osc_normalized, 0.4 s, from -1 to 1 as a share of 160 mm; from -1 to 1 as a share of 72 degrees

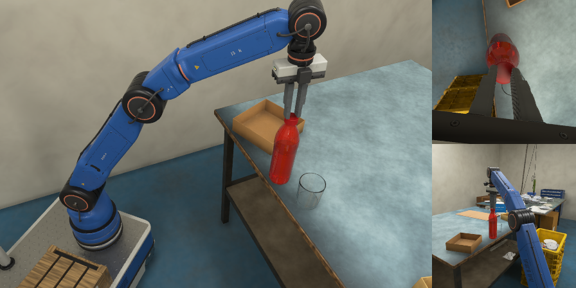R 448 -801 282, 1 -5 -100, 54 -84 5, 22. Camera -344 -860 856, 69 25 -68, 36 -93 1

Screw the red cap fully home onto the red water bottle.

[0.003, -0.003, -0.067, 0.015, 0.001, 0.005, 0.66]
